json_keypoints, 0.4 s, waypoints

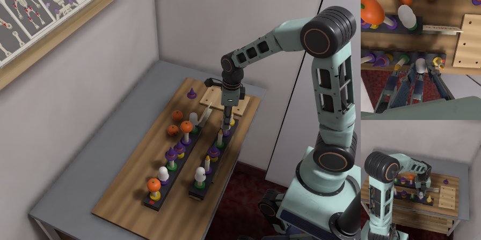R 406 -87 124, 0 1 -100, 44 -90 0, 30. Base. Camera 90 715 1035, 38 -57 -73, -84 -54 -1
{"arm": {"points": [405.5, -87.3, 244.0, 395.0, -64.0, 124.1, 416.9, -109.4, 123.9]}, "base": [0.0, 0.0, 0.000]}

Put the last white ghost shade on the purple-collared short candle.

{"arm": {"points": [405.1, -87.2, 235.4, 391.3, -57.2, 115.5, 419.8, -116.1, 115.3]}, "base": [-0.2, -0.1, 0.000]}
